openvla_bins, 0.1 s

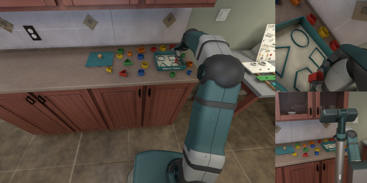R 283 -232 793, 16 63 76, -5 -76 65, 11, tips 15 28 124, 15 64 125, 6 44 72. Base. Head 6 50. Camera 1426, 0 -65 -76

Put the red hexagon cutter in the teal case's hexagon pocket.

128 132 132 128 128 128 0 128 128 128 128 128 128 128 128 128 128 128 128 128 128
